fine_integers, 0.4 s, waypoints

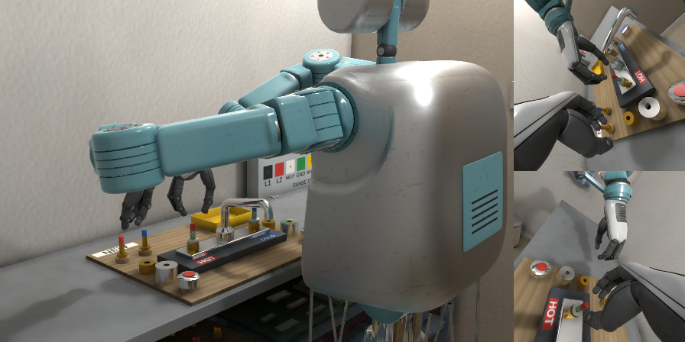R 445 137 141, 0 0 -100, 55 84 0, 33, tips 15 23 124, 24 70 125, 7 71 125. L 477 289 143, 27 12 -95, -40 92 0, 23, tips 15 -28 124, 24 -66 125, 6 -66 125. Base. Camera -545 1053 546, 64 -73 -23, -75 -66 0
44496,13674,14149,-8935,-30099,60,3294,1535,2277,12425,2377,7040,12518,671,7102,12517,47692,28888,14299,-5802,27848,908,2287,1518,-2796,12441,2408,-6581,12535,611,-6584,12485,0,0,0

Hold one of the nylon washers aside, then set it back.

44267,14010,13315,-11824,-29090,54,3306,1546,2220,12417,2361,7072,12501,673,7045,12468,47699,28869,14293,-5805,27849,904,2227,1505,-2798,12389,2408,-6554,12557,609,-6593,12482,5,-19,0
